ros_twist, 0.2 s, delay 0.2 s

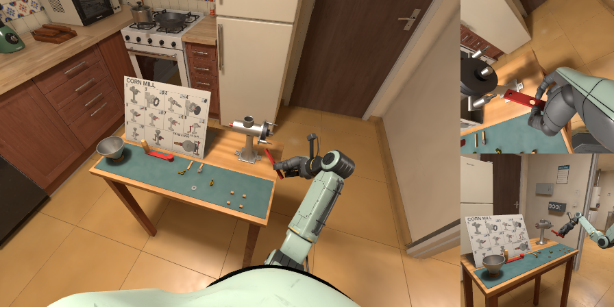R 622 155 77, -28 83 -48, 75 -13 -65, 8, tips 23 37 129, 27 74 131, 8 55 75, -13 52 67. Base. Head 31 49. Camera 97 41 739, 56 34 -75, 52 -85 0

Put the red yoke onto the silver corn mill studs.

twist: {linear: {x: 0.055, y: -0.005, z: 0.040}, angular: {x: 0.30, y: 0.52, z: -0.36}}
gripper: {position: 0.000}
thumb: {thumb_x: 0.000, thumb_y: 0.000, thumb_z: 0.000}
index: {index_x: 0.000, index_y: 0.000, index_z: 0.000}
middle: {middle_x: 0.000, middle_y: 0.000, middle_z: 0.000}
ring: {ring_x: 0.000, ring_y: 0.000, ring_z: 0.000}
cmd_vel: {linear: {x: 0.000, y: 0.000}, angular: {z: 0.00}}
head: {pan: 0.00, tilt: 0.00}
